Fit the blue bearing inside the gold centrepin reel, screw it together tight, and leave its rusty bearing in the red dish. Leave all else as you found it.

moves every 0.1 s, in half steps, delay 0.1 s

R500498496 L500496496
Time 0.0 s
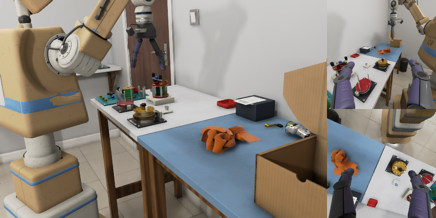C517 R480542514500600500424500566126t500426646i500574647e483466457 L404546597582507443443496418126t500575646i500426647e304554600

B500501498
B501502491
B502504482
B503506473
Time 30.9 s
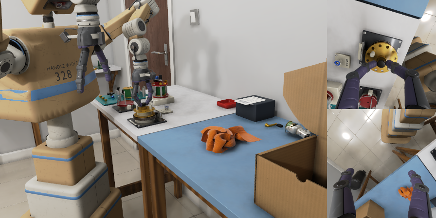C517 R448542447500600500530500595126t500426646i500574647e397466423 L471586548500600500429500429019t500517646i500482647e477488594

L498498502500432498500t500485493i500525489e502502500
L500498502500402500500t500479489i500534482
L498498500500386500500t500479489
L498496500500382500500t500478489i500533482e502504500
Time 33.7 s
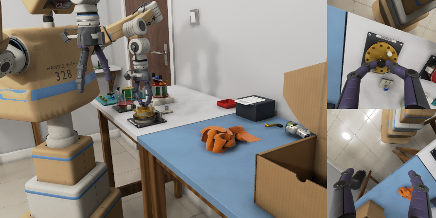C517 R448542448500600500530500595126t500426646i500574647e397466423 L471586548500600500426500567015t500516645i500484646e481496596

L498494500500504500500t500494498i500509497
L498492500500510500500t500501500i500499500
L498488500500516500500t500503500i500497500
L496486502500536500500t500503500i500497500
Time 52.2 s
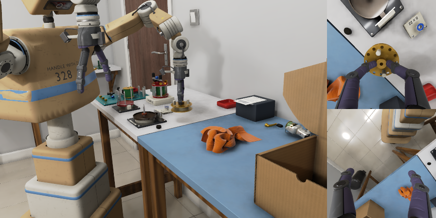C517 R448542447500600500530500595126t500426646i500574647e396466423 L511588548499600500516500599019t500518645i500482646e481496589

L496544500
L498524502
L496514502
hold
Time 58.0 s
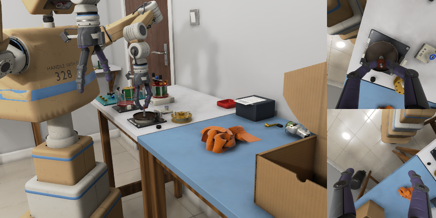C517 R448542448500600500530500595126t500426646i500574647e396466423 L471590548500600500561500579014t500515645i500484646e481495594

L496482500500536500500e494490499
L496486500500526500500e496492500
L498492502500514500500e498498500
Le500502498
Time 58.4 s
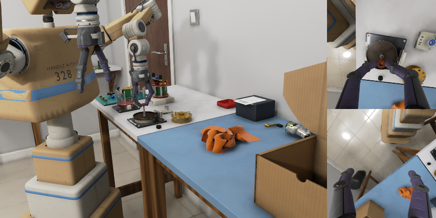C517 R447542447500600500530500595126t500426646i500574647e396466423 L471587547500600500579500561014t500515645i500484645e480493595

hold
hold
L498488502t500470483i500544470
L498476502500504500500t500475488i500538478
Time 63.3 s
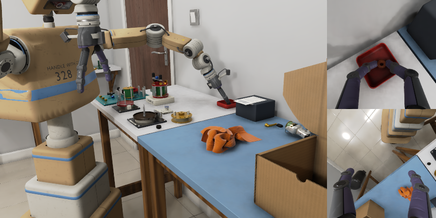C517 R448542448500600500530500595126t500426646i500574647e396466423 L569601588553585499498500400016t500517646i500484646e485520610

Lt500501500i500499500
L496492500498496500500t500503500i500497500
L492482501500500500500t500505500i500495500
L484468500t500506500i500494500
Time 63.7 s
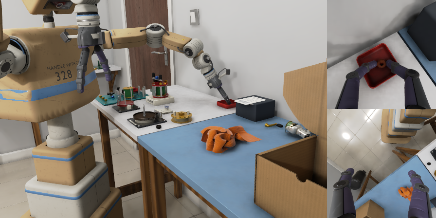C517 R448542448500600500530500595126t500426646i500574647e396466423 L569601588553585499501498400021t500519646i500482646e485520610

L472446501502504500500t500504500i500496500
L458426498
L432420497499500506500
L408426493497496512500
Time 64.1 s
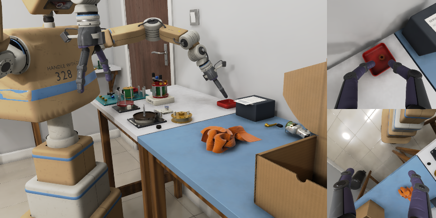C517 R448542448500600500530500595126t500426646i500574647e396466423 L563589588553585499499499400030t500524646i500477646e482513616

L389454487496490520500
L375478482494486525500
L367494479493484529500
L369498481493482529500
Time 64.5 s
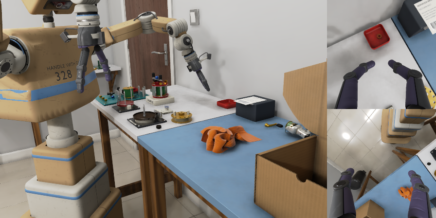C517 R448542448500600500530500595126t500426646i500574647e397466423 L540582586542591498506495400030t500524646i500477646e477505625

L367498481495482530500e487472505
L365498479495482530500e488466499
L367498479495482530500e489464493
L375506482497484532500e495478493
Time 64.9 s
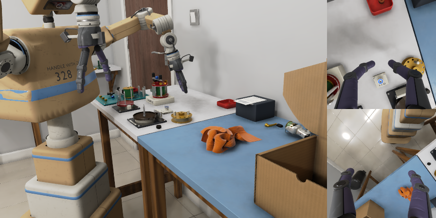C517 R448542448500600500530500595126t500426646i500574647e397466423 L513582581525597498519493402030t500524646i500477646e473500628

L401538486499486532500e510504485
L437570490501490530500e524530476
L470576495502496524500
L488560499502500516500
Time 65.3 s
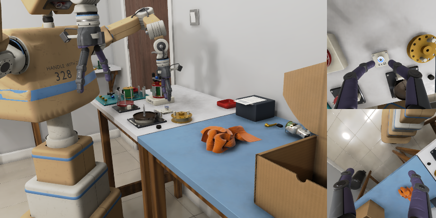C517 R448542448500600500530500595126t500426646i500574647e397466423 L496591579505600499528498404030t500524646i500477646e474500626

L494540499
L496526500500500502500
hold
L498502500
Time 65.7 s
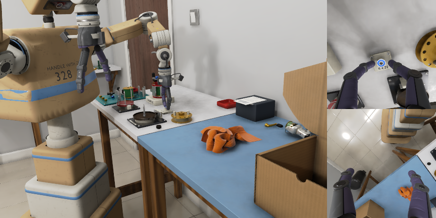C517 R448542448500600500530500595126t500426646i500574647e396466423 L495600579500600500528500404030t500524646i500477646e478505623

hold
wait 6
Lt500495500i500504500
hold
Lt500495500i500504500
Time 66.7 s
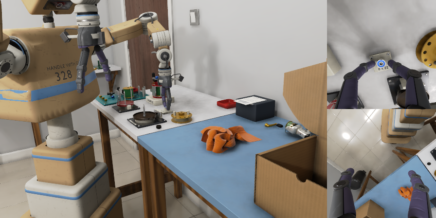C517 R448542448500600500530500595126t500426646i500574647e397466423 L495600579500600500528500404026t500522646i500479646e478506623

Lt500495500i500504500
Lt500495500i500504500
Lt500494500i500505500
Lt500496498i500507498
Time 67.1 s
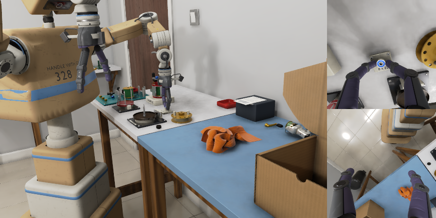C517 R448542448500600500530500595126t500426646i500574647e397466423 L495600579500600500528500404019t500517647i500481647e478506623

L498496502t500492496i500514494
L498488502t500488494i500520491
L498476500
L498456500t500487495
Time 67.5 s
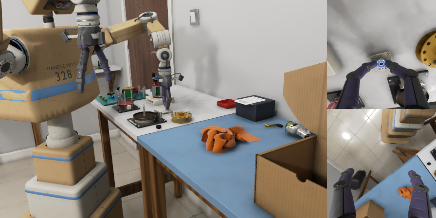C517 R448542448500600500530500595126t500426646i500574647e397466423 L495599579500600500528500404016t500516646i500483646e477506624

L496438498
L487416485
L473408467e484436478
L450434437
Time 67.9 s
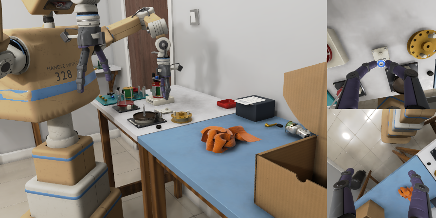C517 R448542448500600500530500595126t500426646i500574647e396466423 L494585577500600499528499404016t500516646i500483646e475500625

L430472413
L419494400
L419502400
L428506411e513488407
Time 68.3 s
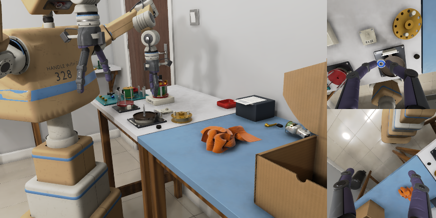C517 R448542448500600500530500595126t500426646i500574647e397466423 L480580560501600500528500404016t500516646i500483646e476491612

L442508432
L466514460
L485520487
L496514500
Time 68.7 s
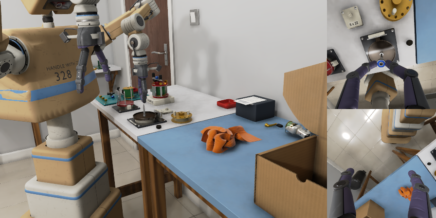C517 R447542447500600500530500595126t500426646i500574647e397466423 L471582547500600500528500404016t500516646i500483646e478490596

hold
hold
hold
hold
L500498502
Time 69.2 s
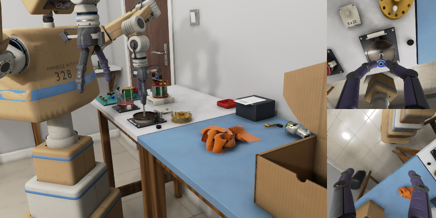C517 R447542447500600500530500595126t500426646i500574647e397466423 L471584547500600500528500404016t500516646i500483646e479491596

L502498502
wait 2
L498498502
hold
L498500502
L496502502
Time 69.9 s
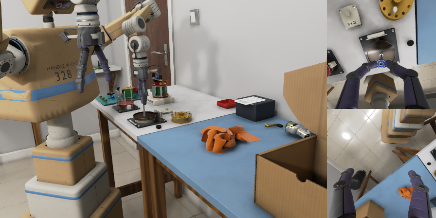C517 R447542447500600500530500595126t500426646i500574647e397466423 L471584548500600500528500404016t500516646i500483646e479491596

L496506500
L496508500500506500500
L496506500500512500500
L498504502500520500500
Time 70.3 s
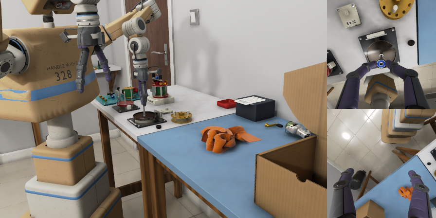C517 R447542447500600500530500595126t500426646i500574647e397466423 L471585548500600500527500404016t500516646i500483646e479492595

L498504502500526498500
L498506502500530498500
L498506500500530500500
L498504500500528500500
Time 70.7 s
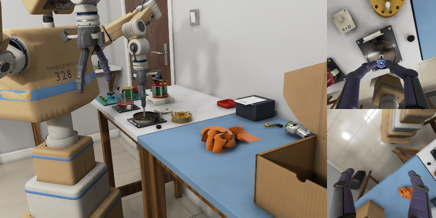C517 R447542447500600500530500595126t500426646i500574647e397466423 L471587548501600500510500401016t500516646i500483646e480493595

L498502502500528500500
L498502502500528500500
L498502502500528500500
L498502502500518500500
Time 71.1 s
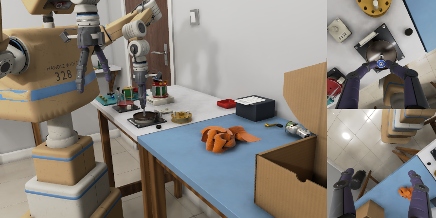C517 R447542447500600500530500595126t500426646i500574647e397466423 L471588548500600500490500401016t500516646i500483646e480494594

hold
hold
L498498502500498500500t500490496i500514495
L498498502500496500500t500497499i500505499
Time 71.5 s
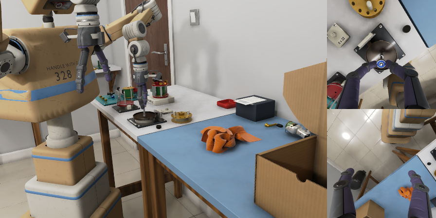C517 R447542447500600500530500595126t500426646i500574647e397466423 L471588548500600500482500402016t500516646i500483646e480494594

L498498502500494500500t500501500i500499500
L498496502t500503500i500497500
L498488502t500505500i500495500
L500478502t500515500i500485500
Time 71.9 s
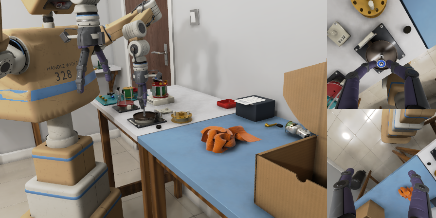C517 R448542447500600500530500595126t500426646i500574647e397466423 L471588548500600501484501401021t500519646i500481646e480494594

L512464501500504500500t500513500i500489500
L530456501500506500500t500508500i500492500e487474515
L562468500e493486513
L590488501e502502504
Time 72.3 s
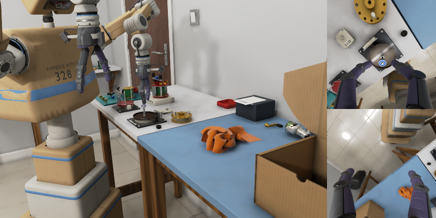C517 R447542447500600500530500595126t500426646i500574647e397466423 L475581548500600500482500402045t500531646i500470646e478490597

L610498501e507512493
L617500499e508514481
L615504499e509518469
L602512500e510522461
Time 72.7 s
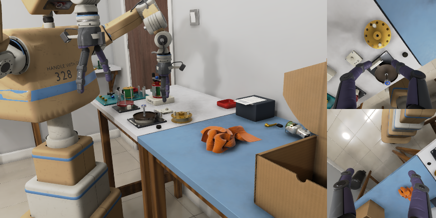C517 R448542447500600500530500595126t500426646i500574647e397466423 L498581548499600500482500402045t500531646i500469646e479491596

L570532501e513532467
L534552501e514536479
L510550501
L500534500498498498500
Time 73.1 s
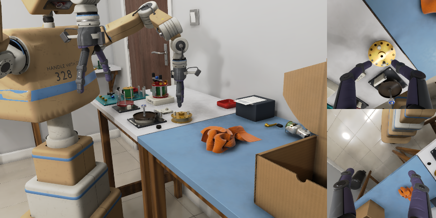C517 R448542447500600500530500595126t500426646i500574647e396466423 L511589548499600501482500402045t500531646i500469646e481497590

L498514500
hold
hold
hold
hold
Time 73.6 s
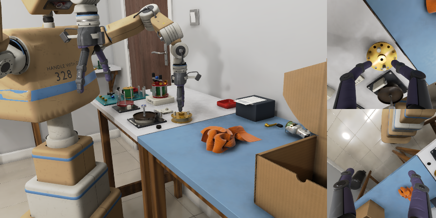C517 R448542447500600500530500595126t500426646i500574647e396466423 L511592548500600500483500402045t500531646i500469646e482499590

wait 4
L498508500t500495500i500504500
L498518500500498500500
L498522500500496500500t500495500i500504500
L498520502500496500500t500495500i500504500
L498514502t500495500i500504501
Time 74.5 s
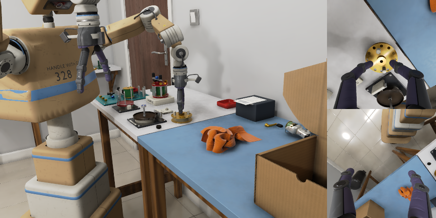C517 R448542447500600500530500595126t500426646i500574647e396466423 L511595547500600500484500401037t500527646i500473646e483502589

L498508502t500495500i500504501
Lt500495500i500505500
Lt500495500i500506500
Lt500499500i500506500
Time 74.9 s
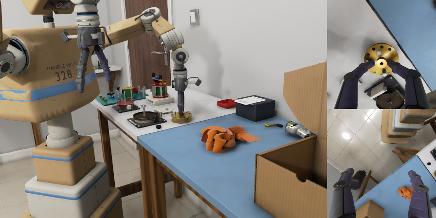C517 R448542447500600500530500595126t500426646i500574647e396466423 L511597547500600500485500401027t500521646i500477647e483503589

Li500502500
Lt500493498i500509497
L498496500t500486495i500517493
L498488500t500482492i500524489
L498476500t500483493
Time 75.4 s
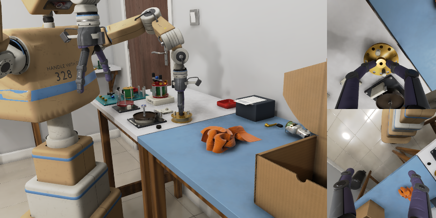C517 R448542447500600500530500595126t500426646i500574647e396466423 L511597547500600500485500401020t500518646i500481647e483503589

L498456502t500483493i500524489
L498436502
L494412501
L486400501
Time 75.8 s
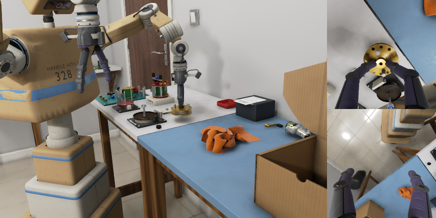C517 R448542447500600500530500595126t500426646i500574647e396466423 L511588547500600500485500401019t500517646i500481646e482498590

L454414500
L418440500502498500500
L393470504
L383488505
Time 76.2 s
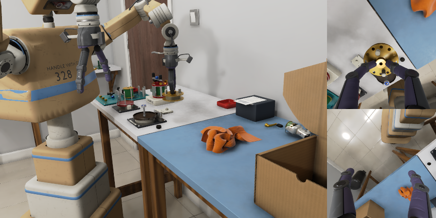C517 R447542447500600500530500595126t500426646i500574647e396466423 L500573547501600500485500401019t500517646i500481646e477488594

L383498503e492488519
L389502501e493488509
L407508501500500502500
L432514501
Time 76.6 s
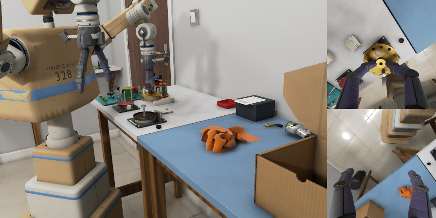C517 R447542447500600500530500595126t500426646i500574647e397466423 L477572548501600500485501401019t500517646i500481646e475485599

L462520500
L484520500
L496512502
hold
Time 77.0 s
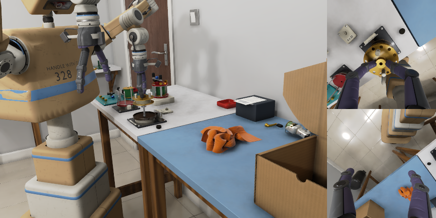C517 R448542447500600500530500595126t500426646i500574647e397466423 L471577548500600500485501401019t500517646i500481646e476487598

hold
hold
L498498500
L498500498
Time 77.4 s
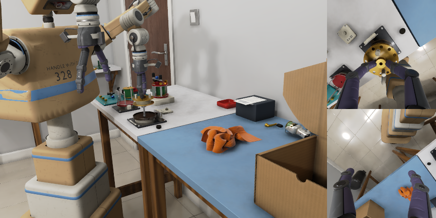C517 R447542447500600500530500595126t500426646i500574647e397466423 L471577548500600500485500401019t500517646i500481646e477487598

L498502498500498500500
L498504500500494500500
L498504502500488500500
L498504502500484500500
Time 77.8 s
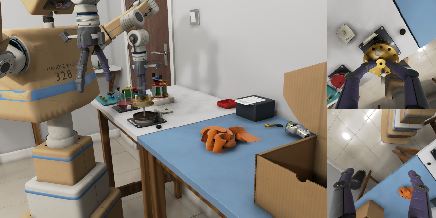C517 R448542447500600500530500595126t500426646i500574647e397466423 L471578547500600500488500401019t500517646i500481646e477488597

L498502502498478500500
L498502500498474500500
L498502500500474500500
L498502502500474500500
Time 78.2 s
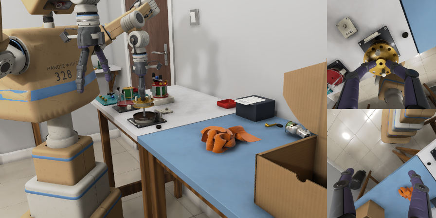C517 R448542447500600500530500595126t500426646i500574647e397466423 L471579547500600500504500400019t500517646i500481646e478489597

L498502502500474500500
L498502502500476500500
L498502500500482500500
hold
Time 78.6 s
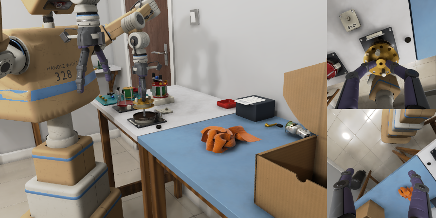C517 R448542447500600500530500595126t500426646i500574647e397466423 L471580547500600500522500402019t500517646i500481646e478490597

hold
hold
L498500502500498498500t500476488i500536481
L498502502500494498500t500469482i500545471
L498504502500486500500t500468482
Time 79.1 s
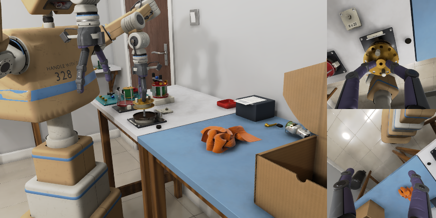C517 R448542447500600500530500595126t500426646i500574647e397466423 L471580547500600500524500403019t500517646i500481646e478490597

L498508502500476500500i500545470
L498510502500468500500e503506494
L498512502500464500500e503506494
L498514502500462500500
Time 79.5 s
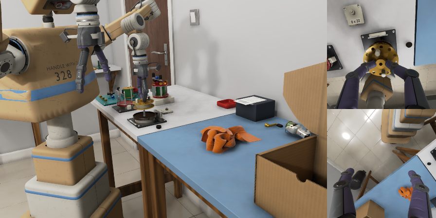C517 R447542447500600500530500595126t500426646i500574647e397466423 L471581547500600500539500408018t500516645i500481646e479491596

L498516502500460500500
L498518502500460500500
L498520504500460502500
L498520504500460502500
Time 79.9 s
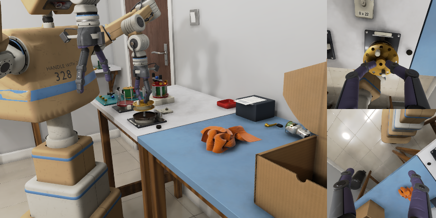C517 R447542447500600500530500595126t500426646i500574647e397466423 L471583547501600500562500421018t500516645i500481646e479492596

L498518504500460500500
L498518502500464500500
L498518502500470500500
L498520502500478500500
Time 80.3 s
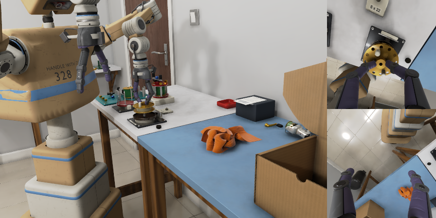C517 R447542447500600500530500595126t500426646i500574647e397466423 L471585547500600500581500441018t500516645i500481646e480494596

L496520502
L496518502
L496518502
L498520502
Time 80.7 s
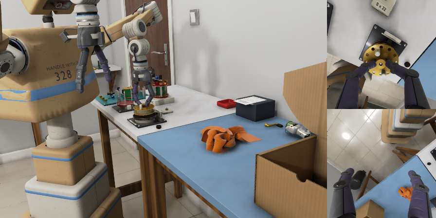C517 R447542447500600500530500595126t500426646i500574647e397466423 L471587547501600500586500449018t500516645i500481646e481496595

L496520502
L496518502
L496516502
L498516502
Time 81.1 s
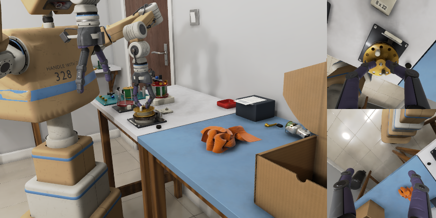C517 R447542447500600500530500595126t500426646i500574647e397466423 L471589547501600500586500449018t500516645i500481646e482497595

L496514502
L496516502
hold
L496518502i500545472
L496520502
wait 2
L496512502500498502500t500483493i500526490
